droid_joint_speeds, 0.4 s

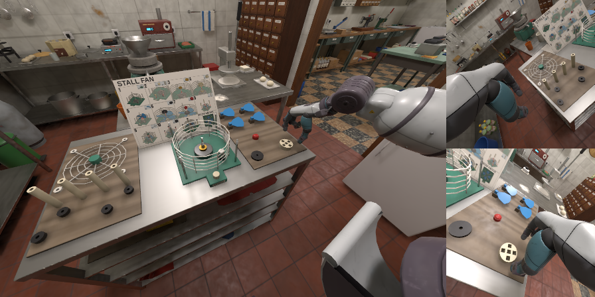R joints 146 115 -113 127 -114 62 -153, 489 -582 81, 0 0 -100, 99 -16 0, 46, tips 21 12 153, 22 104 155, 9 54 93. L joints 89 85 -35 116 93 -74 9, 620 439 284, 1 -1 -100, -93 38 -1, 18, tips 21 -31 153, 23 -84 155, 9 -54 93. Torso joints 363. Base. Head -33 45. Camera 226 -44 496, 60 -39 -70, -54 -84 0

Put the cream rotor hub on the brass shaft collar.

[0.01, -0.01, -0.09, 0.03, -0.09, -0.04, 0.07, 0.61, 0.000, 0.000, 0.000, 0.000, 0.000, 0.000, 0.000, 0.000, 0.000, 0.00, 0.00, 0.00, 0.00, 0.00, -0.01, 0.00, 0.85, 0.000, 0.000, 0.000, 0.000, 0.000, 0.000, 0.000, 0.000, 0.000, -0.002, 0.000, 0.000, 0.000, 0.00, 0.00]
